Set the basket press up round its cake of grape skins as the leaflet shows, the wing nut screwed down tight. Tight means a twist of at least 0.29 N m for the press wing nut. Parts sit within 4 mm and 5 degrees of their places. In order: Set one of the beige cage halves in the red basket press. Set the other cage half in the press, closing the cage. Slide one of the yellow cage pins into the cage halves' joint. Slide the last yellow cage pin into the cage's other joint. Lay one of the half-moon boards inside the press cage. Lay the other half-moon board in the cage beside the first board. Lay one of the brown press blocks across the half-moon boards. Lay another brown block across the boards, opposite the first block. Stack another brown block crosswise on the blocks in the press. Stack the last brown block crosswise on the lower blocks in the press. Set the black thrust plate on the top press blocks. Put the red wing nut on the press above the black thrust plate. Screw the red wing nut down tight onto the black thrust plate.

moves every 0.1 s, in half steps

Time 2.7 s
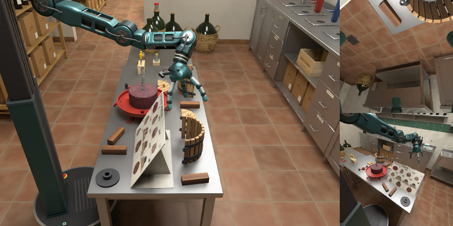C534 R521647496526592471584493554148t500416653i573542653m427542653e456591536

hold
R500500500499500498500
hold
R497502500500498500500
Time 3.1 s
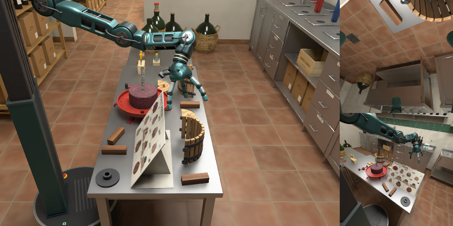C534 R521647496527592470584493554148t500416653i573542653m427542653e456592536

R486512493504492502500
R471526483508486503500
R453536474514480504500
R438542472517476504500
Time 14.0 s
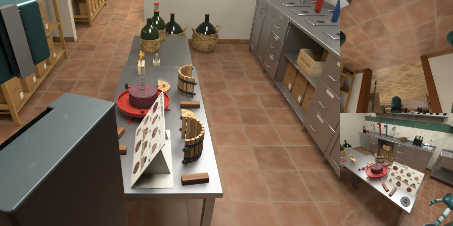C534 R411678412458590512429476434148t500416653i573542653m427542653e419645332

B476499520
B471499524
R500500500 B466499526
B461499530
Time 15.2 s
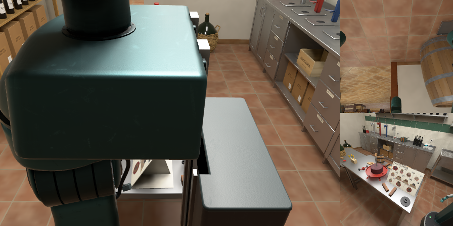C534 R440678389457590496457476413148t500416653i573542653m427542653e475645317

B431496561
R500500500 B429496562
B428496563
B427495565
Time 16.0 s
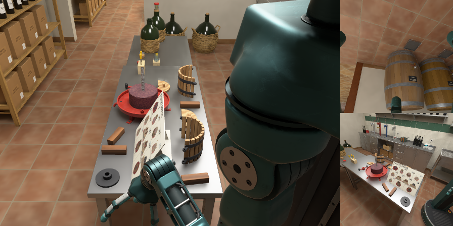C534 R478678376462590480494476403148t500416653i573542653m427542653e538645323

B426495564
B427495562
B429495561
B430496559
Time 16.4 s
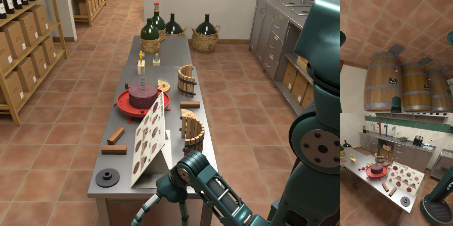C534 R498678376466590472514476404148t500416653i573542653m427542653e567645336

R498500501 B432496557
B434496556
B438496553
B441497549
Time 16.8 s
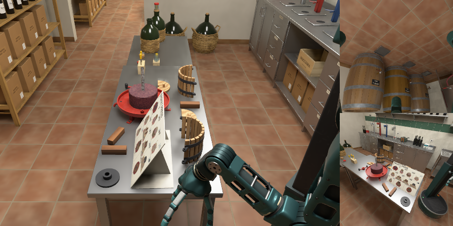C534 R516677380472590467530476408148t500416653i573542653m427542653e591645352

B443497546
B447498544
B451498540
B455498537
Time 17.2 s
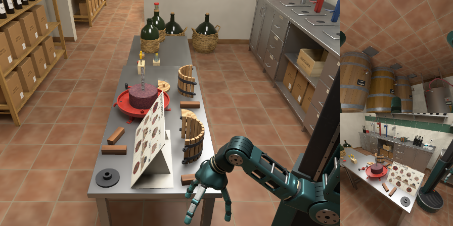C534 R529677384476590463542476413148t500416653i573542653m427542653e608645368

B459498533
B464499529
R497500500 B469499524
B473499520
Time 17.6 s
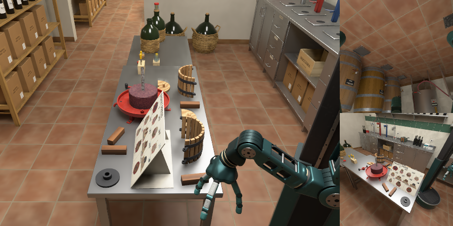C534 R539677389480590461551476418148t500416653i573542653m427542653e619645381

B478500516
B483500511
B488500509
R499502498 B493500506
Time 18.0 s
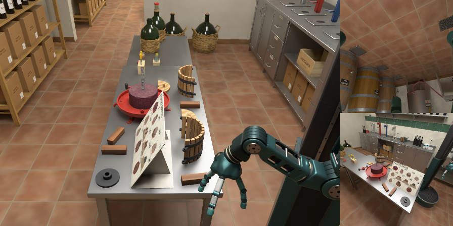C534 R543677393482590460555475420148t500416653i573542653m427542653e623645387

hold
hold
R486510515514488504500t500502500i499499500m501499500 B500500500
R472522535528476505500t500507500i494496500m506496500
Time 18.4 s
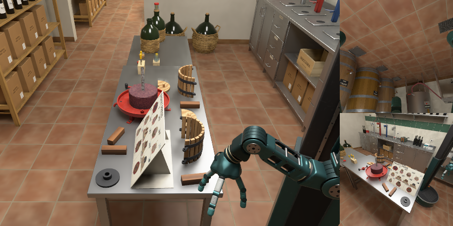C534 R542679394483591463558479421148t500416653i572542653m428542653e623645388

R464528550538470507500t500512500i490494500m510494500
R460532557542464508500t500511500i490494500m510494500
R458532555546462507500t500508500i491495500m509495500
R460530554548464509500t500505500i491495500m509495500
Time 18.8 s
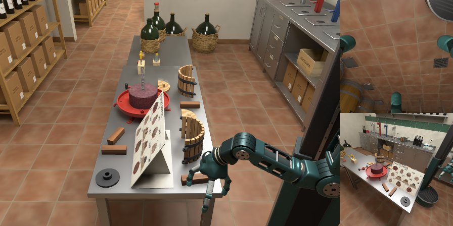C534 R534685407485598488577504437123t500430653i560535653m440535653e619645389

R464528547543468507500t500505500i491495500m509495500
R472522541535474506500t500506500i491495500m509495500
R484512525520484504500t500507500i490495500m510495500
R495504510t500508500i490494500m510494500
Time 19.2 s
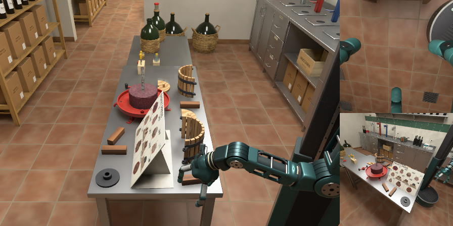C534 R528690415482598509587520456101t500437653i549528653m451528653e618645389

R498500501501500502500t500508500i490494500m510494500
R500500500t500508500i490494500m510494500
Rt500508500i490494500m510494500
Rt500508500i489494500m511494500
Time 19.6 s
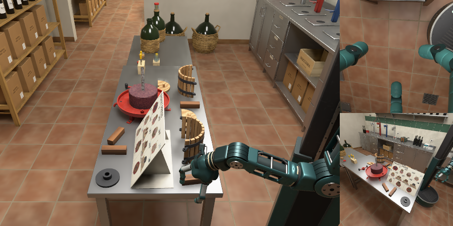C534 R528690416481598509587521456078t500446653i538522653m462522653e618645389

Rt500511500i489494500m511494500
Rt500512500i490494500m510494500
Rt500513500i495497500m505497500
Rt500513499i497498499m503498499 B498500502
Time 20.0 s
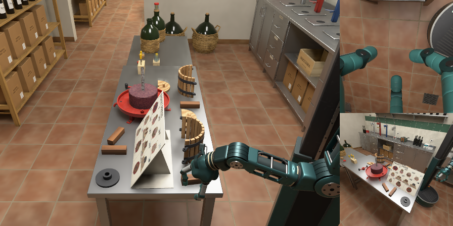C534 R528690416481598509587521456050t500460653i526515653m474515653e618645389

Rt500504499i494497498m506497498 B492500507
Rt500509496i486492494m514492494 B483500514
Rt500504500i501500500m499500500 B473500521
R504498505500500500500t500505499i497498499m503498499 B465499527
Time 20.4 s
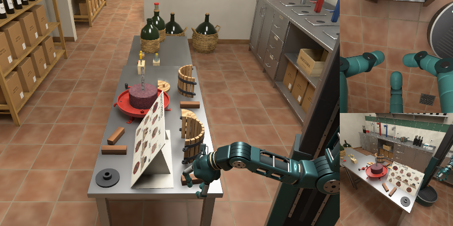C534 R529690416481598509589521459028t500472650i517510649m483510650e622645394

Rt500497502i507504503m493504503 B457499533
Rt500499501 B450499539
B444498545
B439497551
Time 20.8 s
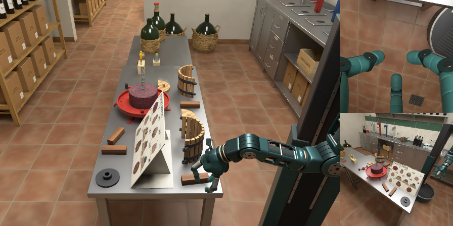C534 R538690424480598507593521470038t500472652i523513652m477513652e632645412

B435497554
B432497556
B430497558
B429496558
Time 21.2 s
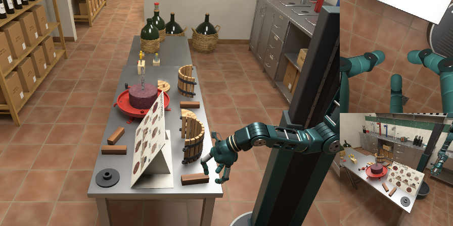C534 R548690435479598503597521486038t500472652i524514652m476514652e642645439

B430496558
B433497555
B437497552
B441497550
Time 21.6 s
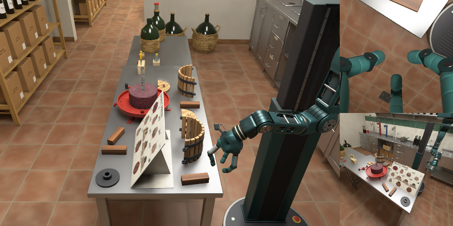C534 R554690446479598500598521501039t500472652i524514652m476514652e647645467

B446497545
B453498538
B461498531
B469499525
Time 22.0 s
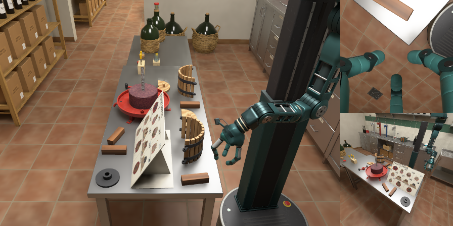C534 R559690457479598497597521515039t500472652i524514652m476514652e648645487

B477499518
B486499511
B493499504
R500500497 B490499497
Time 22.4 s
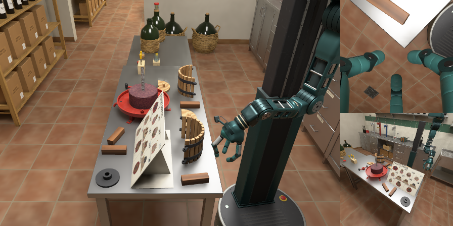C534 R560690460479598496596521518039t500472652i524514652m476514652e648645494

B478500490
B463500481
B452501473
R498498515 B445501468
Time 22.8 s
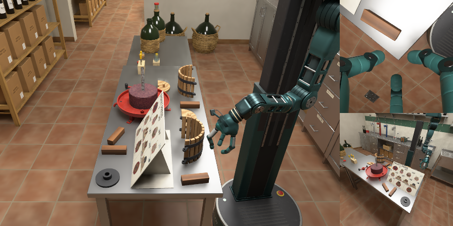C534 R555690477479598498597521514039t500472652i524514652m476514652e644645508

B442502466
B443502467
B450502471
B461501478
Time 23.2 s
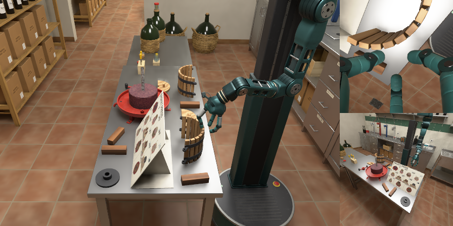C534 R548690511479598499598521505039t500472652i524514652m476514652e640645532

B474501486
B489501493
hold
hold
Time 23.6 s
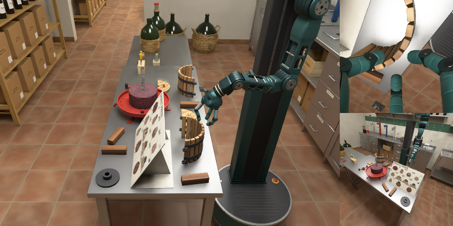C534 R547690520479598499598521502039t500472652i524514652m476514652e639645539

hold
R500500500
hold
hold
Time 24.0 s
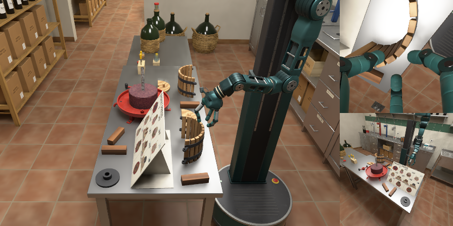C534 R547690519479598500598521503039t500472652i524514652m476514652e639645539

hold
hold
R505518509 B500500500
R507536520
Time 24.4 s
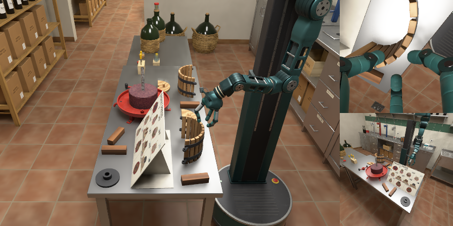C534 R547691519479598500598521503039t500472652i524514652m476514652e640645539

R509548519
R504550510500502500500
R501554504
R500556500
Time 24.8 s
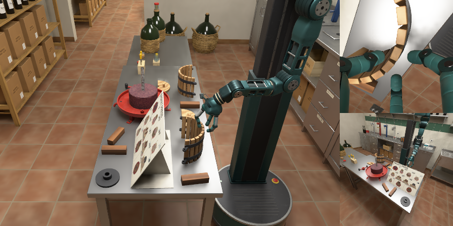C534 R548702522479598500598521502039t500472652i524514652m476514652e641645540

R502552499
R500546500
R500538500
R500528500
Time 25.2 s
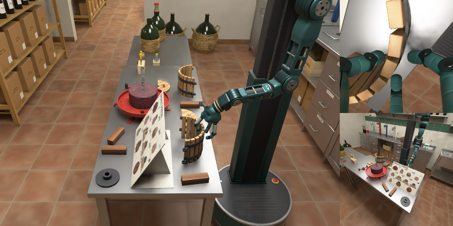C534 R548713522479598500598521502039t500472652i524514652m476514652e640645539

R500516500
hold
hold
Rt500502500i498499500m502499500
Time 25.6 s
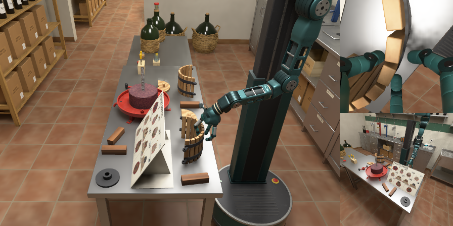C534 R548715522479598500598521502039t500472652i524514652m476514652e639645539

Rt500504500i496498500m504498500
Rt500504500i496498500m504498500
Rt500504500i496497500m504497500
Rt500504500i496497500m504497500
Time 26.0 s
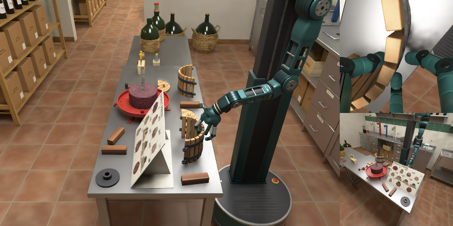C534 R548715522479598500598521502031t500476652i520512652m480512652e639645539

Rt500504500i496497500m504497500
Rt500504500i496497500m504497500
Rt500499500i495497500m505497500
Ri495497500m505497500
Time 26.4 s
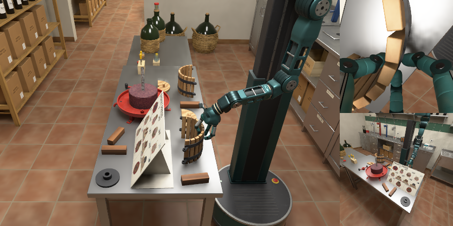C534 R548715522479598500598521502020t500479653i515508653m485508653e639645539

R503500500i495497500m505497500
Rt500501499i499499499m501499499
Rt500508497i492495495m508495495
Rt500517493i483490488m517490488
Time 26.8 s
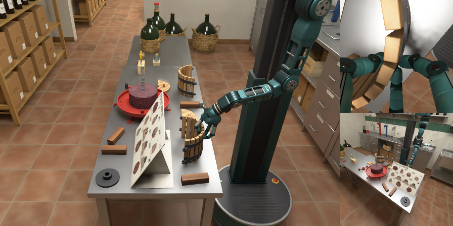C534 R549715522479598500598521502012t500479652i509505651m491505651e639645539

Rt500524488i475485480m525485480
Rt500525486i475486479m524486480
Ri477486481m523487482
Ri477486480m523487480
hold
Rm523487481
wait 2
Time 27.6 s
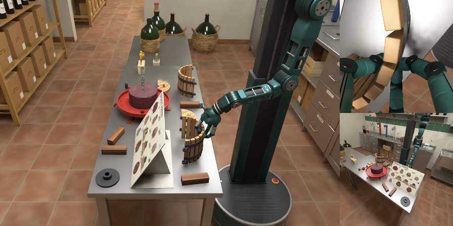C534 R549715522480598500598520502006t500480652i506504649m494503649e639645539

R497498500
hold
R497498500
hold
hold
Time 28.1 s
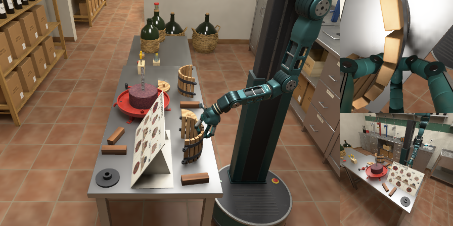C534 R548715522480598500598520502006t500480652i506503649m494503649e639645539

hold
R500480500
R500462500
R500446500
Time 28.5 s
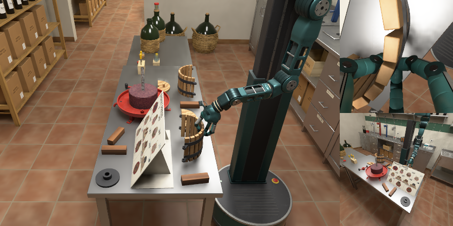C534 R548711522480598500598520502006t500480652i506503649m494503649e640645539

R501440502
R501456502
R500482500
hold
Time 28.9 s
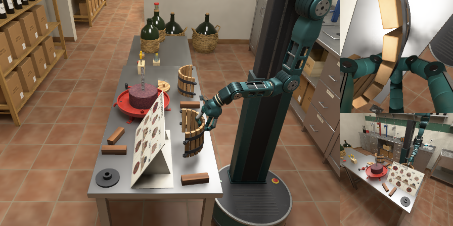C534 R548703522480598500598520502006t500480652i506503649m494503649e641645539

hold
R493478477494500502500
R490456450490498504500
R500442431491490505500
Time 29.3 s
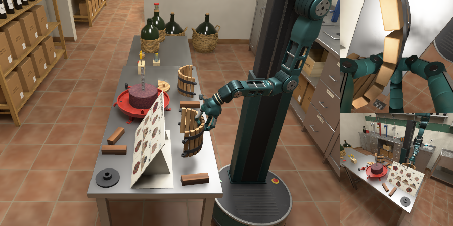C534 R547698515479598495598521503006t500480652i506503649m494503649e639645539

R518440423495482507500
R535438421497474508500
R549440425498468510500
R557442431498466510500
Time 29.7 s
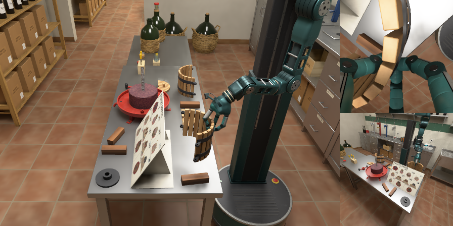C534 R555685498475596489594527522006t500480652i506503649m494503649e642645539

R558442433496466511500
R552448441495472507500
R541458450495478504500
R523476472497488503500
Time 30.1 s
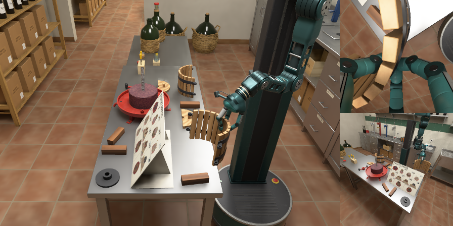C534 R564676486474595482587531538006t500480652i506503649m494503649e646645541

R508490491
hold
hold
B497500503
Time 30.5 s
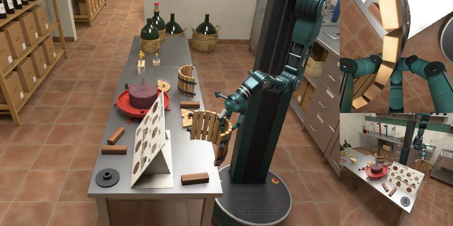C534 R565675486474595482587531538006t500480652i506503649m494503649e646645541

B488500512
B474499526
R502494506497498503500 B461499540
B451498550
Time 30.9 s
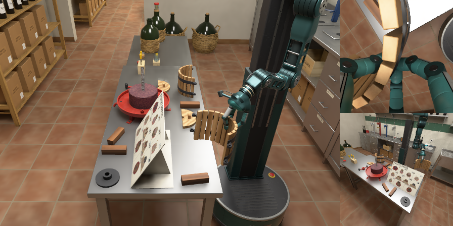C534 R570676489475595481584531545006t500480652i506503649m494503649e646645551

B444497558
B438496562
B436496563
R499498498 B439497560
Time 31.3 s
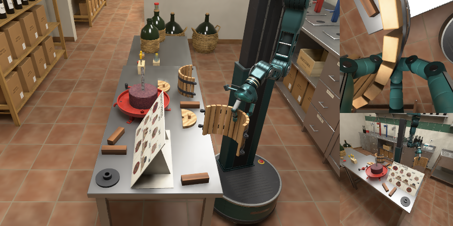C534 R582675505480595475573532561006t500480652i506503649m494503649e645645577

B444497555
B452498548
B462498538
B475499525
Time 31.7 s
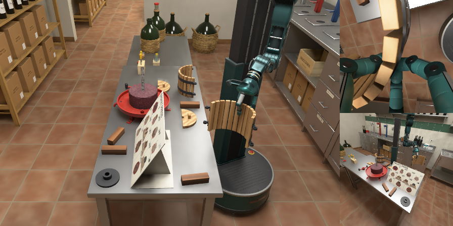C534 R588675517484595472564532570006t500480652i506503649m494503649e641645598

R500500494 B488499511
B495499497
B494500486
B489500475
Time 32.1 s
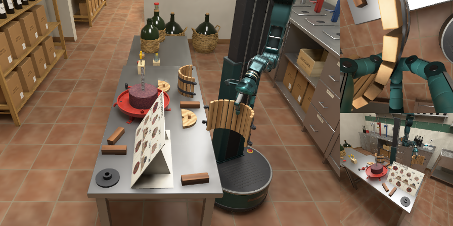C534 R585676519483595473565531569006t500480652i506503649m494503649e639645602

B482500464
R494494511497502500500 B476500454
R495494510 B472501443
B468502434
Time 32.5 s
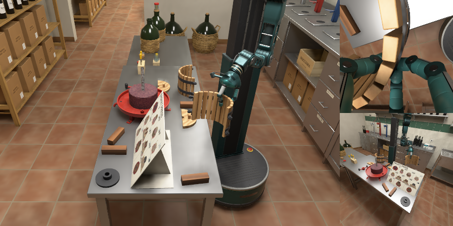C534 R567675538479595475575531559006t500480652i506503649m494503649e633645610

B465502428
R501496502 B462502425
B461503421
B459503417
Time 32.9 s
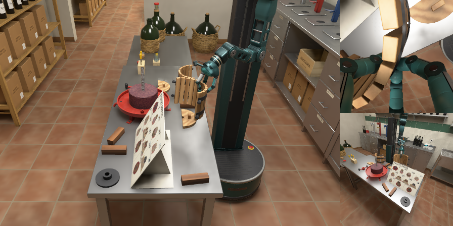C534 R545675570474595481586531540006t500480652i506503649m494503649e626645625

B459503419
B460503421
B462503424
B465503429
